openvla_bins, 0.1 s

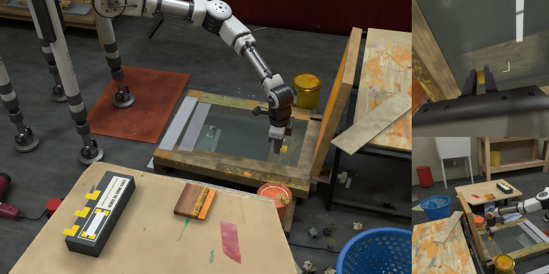R 249 37 1769, 5 73 68, 31 -66 69, 17. Base. Camera 1359, -5 -73 -68

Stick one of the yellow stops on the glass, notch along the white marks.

128 128 128 128 128 128 74 128 128 128
